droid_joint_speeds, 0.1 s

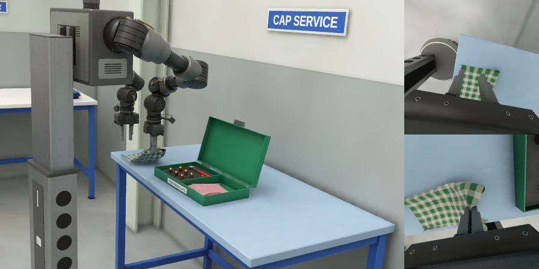R joints 68 -4 -111 91 -71 -22 14, 364 14 81, 0 0 -100, -15 -99 0, 3. L joints 66 34 -109 116 -68 -32 70, 350 225 86, 0 0 -100, 99 -16 0, 32. Torso joints 926. Base. Camera -834 -1734 659, 63 74 -23, 77 -64 5

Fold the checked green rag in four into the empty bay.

[0.11, -0.06, -0.09, 0.06, 0.07, 0.08, 0.11, 1.00, -0.01, 0.00, 0.00, -0.01, 0.01, -0.01, -0.01, 0.71, 0.006, 0.000, 0.000, 0.00]
